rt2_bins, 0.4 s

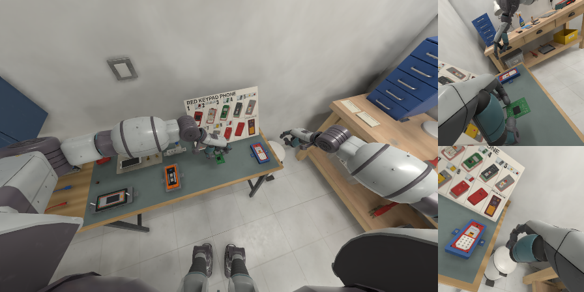R 561 -371 96, -1 0 -100, 98 18 -1, 0, tips 44 96 117, 40 136 149, 7 50 80. L 499 19 91, -9 -4 -100, -39 92 0, 19, tips 24 -30 133, 25 -84 135, 9 -55 86. Base. Head 2 56. Camera 110 3 759, 56 2 -83, 3 -100 0

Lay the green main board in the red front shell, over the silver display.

0 128 128 128 128 128 128 254 128 128 128 128 128 128 128 128 128 149 56 118 128 127 126 218 128 128 128 128 128 128 128 128 128 128 128 128 128 128
